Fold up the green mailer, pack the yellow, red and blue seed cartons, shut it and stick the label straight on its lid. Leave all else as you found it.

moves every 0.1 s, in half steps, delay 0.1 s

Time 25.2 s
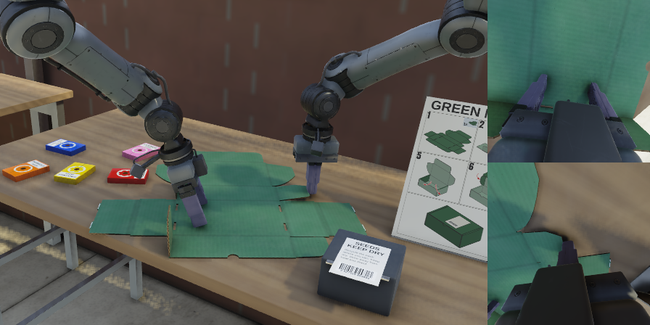C523 R545629516501600500600499508000e600525475 L483631483534594502507500400080e428525427

R468464495
R461464495
R450468493
R439472491
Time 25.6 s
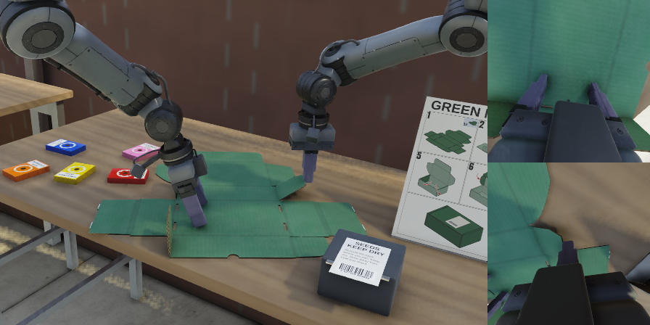C523 R541621515502600501600498508000e600524476 L483631483534594502507500400080e428525427

R429480490
R431492491
R436504495
R434518494
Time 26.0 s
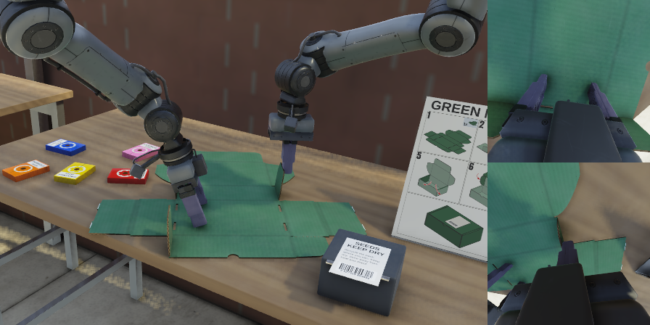C523 R528617514500600500600500508000e591525476 L483631483535594502507500400080e428525427

R441536494
R453550494
R472554496
R486550497
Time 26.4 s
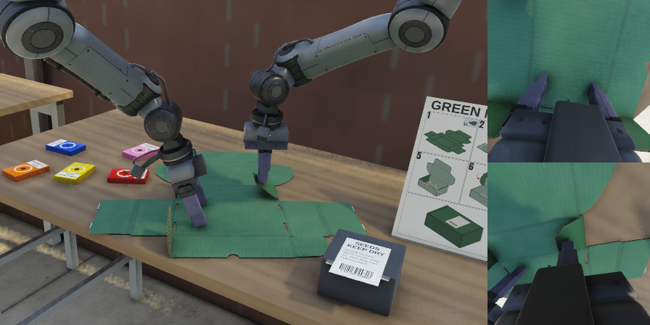C523 R515624513500600500600500508000e576524477 L483631483535594502507500400080e428525427

R496530499
R503508492
R514494460e546518491
R528482421
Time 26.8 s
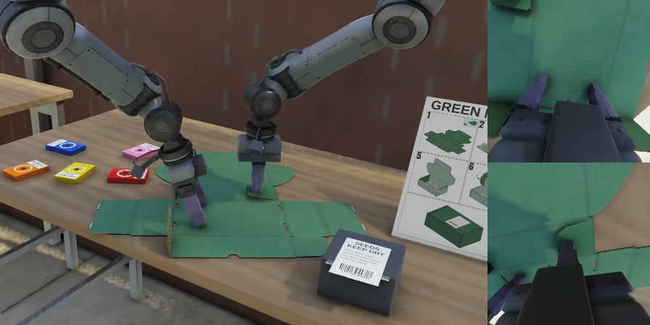C523 R512630513500600501600500508000e571523476 L483631483535594502507500400080e428525427

R543480403
R551482408
R561488416
R569494418
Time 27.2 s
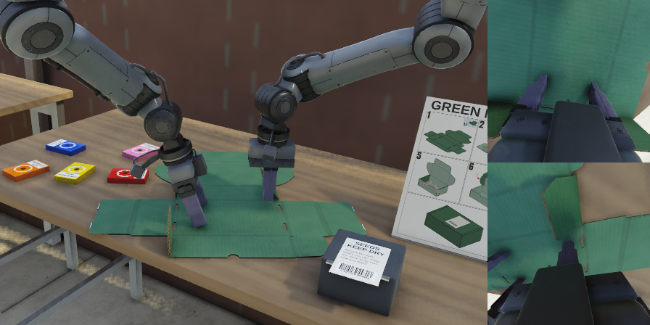C523 R520626495500600501600500508000e589530468 L483631483535594503507500400080e428525427

R574496422e587504465
R573498424e583496470
R573498426
R571502423
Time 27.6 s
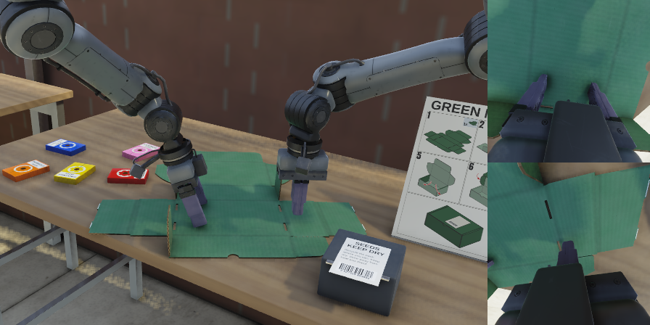C523 R535625478500600501600500508000e608531460 L483631483535594503507500400080e428525427

R568512428
R558522438
R534518463
R513506488
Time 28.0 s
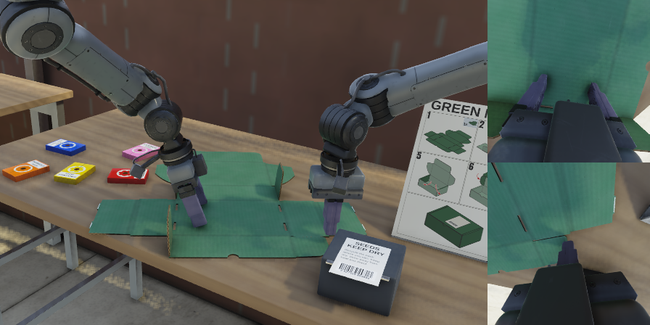C523 R549627463500600501600500508000e623528454 L483631483535594503507500400080e428525427

hold
hold
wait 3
R503502497
hold
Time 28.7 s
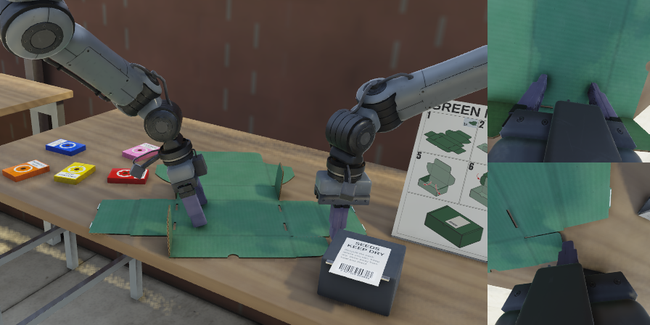C523 R551628462500600500600500508000e624527453 L483631483535594503507500400080e428525427

hold
hold
R502514501
R502526501
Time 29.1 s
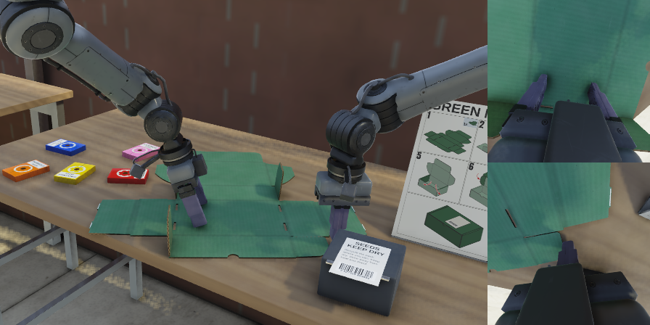C523 R551628461500600500600500508000e625527453 L483631483535594503507500400080e428525427

R502524501
R501514498
R492506497e489502507
R485502495
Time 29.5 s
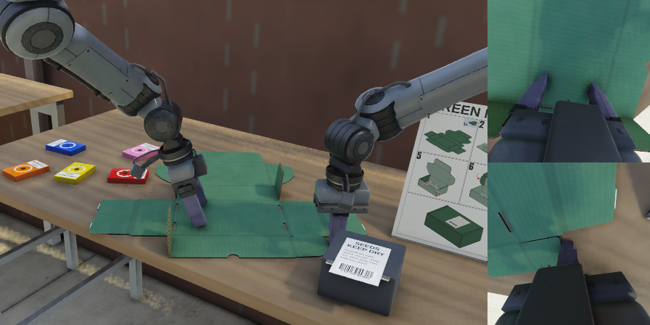C523 R551632462500600500600500508000e622528454 L483631483535594502507500400080e428525427

R482496496
R491488497499500502500
R489478496
R486474497
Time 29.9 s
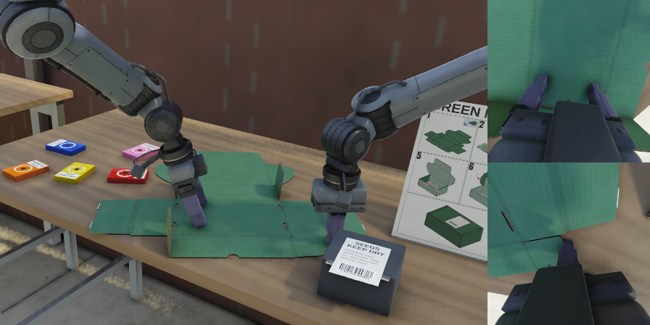C523 R550631462501600500600499508000e622528454 L483631483534594502507500400080e428525427

R482472496
R479468495
R470466494
R461464495
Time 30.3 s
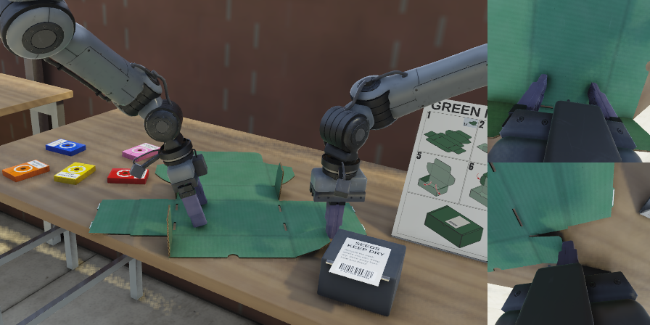C523 R548625462501600501600499508000e622529453 L483631483534594502507500400080e428525427

R451466494
R441470492e461518497
R431480493
R430490494
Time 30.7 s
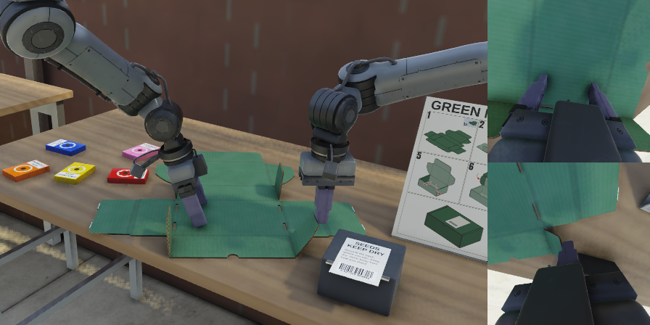C523 R540618461501600500600499508000e617532450 L483631483534594502507500400080e428525427

R434504494
R435518492
R443536493
R455550495
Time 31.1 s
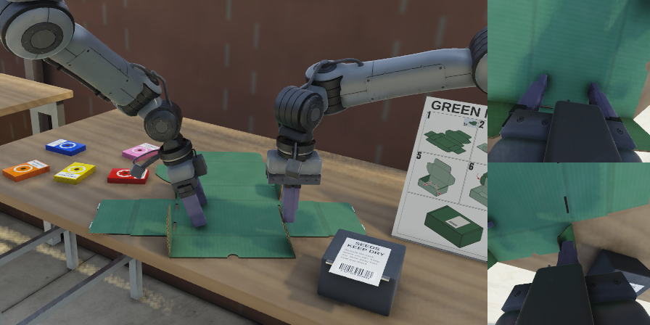C523 R525618460500600500600500508000e603535450 L483631483535594502507500400080e428525427

R472556496
R486550497e472496520
R496528499
R501508504500498500540
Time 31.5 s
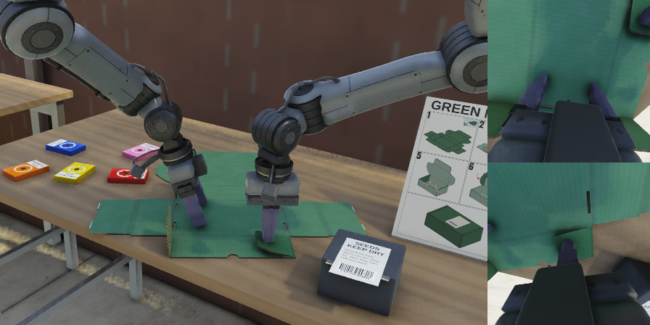C523 R517630459500600500600500508000e594535455 L483631483535594502507500400080e428525427

R505496529500490500540
R503482556502476501540
R493470568504446499540
R477464541504418499540e469474563
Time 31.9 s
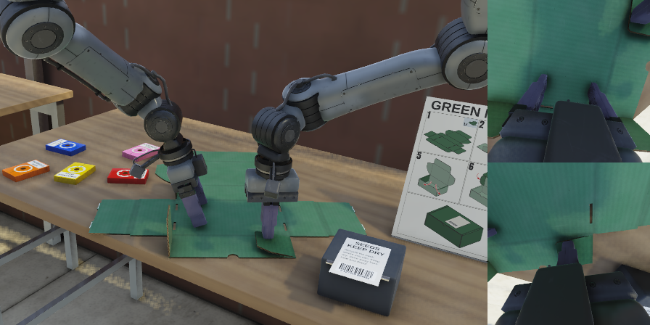C523 R517628465500600500599500517000e594534458 L483631483535594502507500400080e428525427

R461472501504404499540e455474556
R457482466503402497534e446480538
R471492439504404495500e453484524
R490502433506404496500e463486521
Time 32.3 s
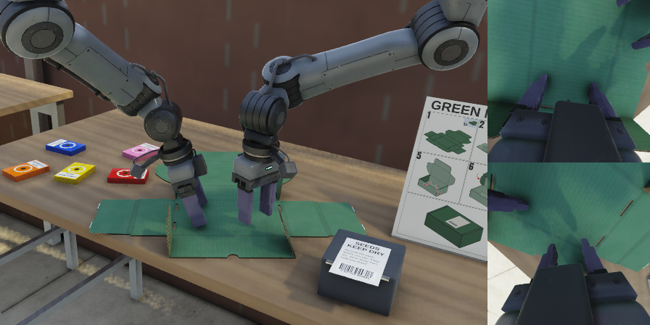C523 R510622466499600503566498575055e585529469 L483631483535594502507500400080e428525427

R502522435504404495500e464484519
R505536449504412495500e461486516
R505526474503446497500
R503510492501482498500
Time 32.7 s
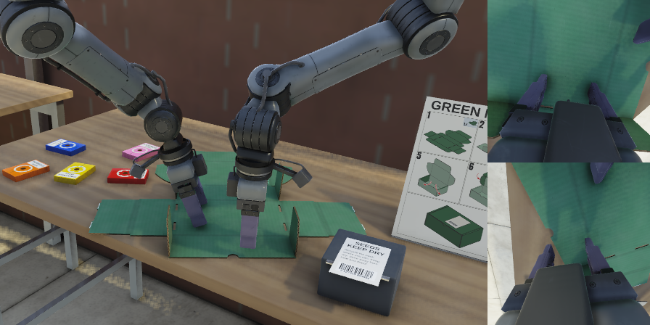C523 R508626454499600507500493600060e576526474 L483631483535594502507500400080e428525427

hold
hold
R501514496 L500528487
R501528496 L500530481
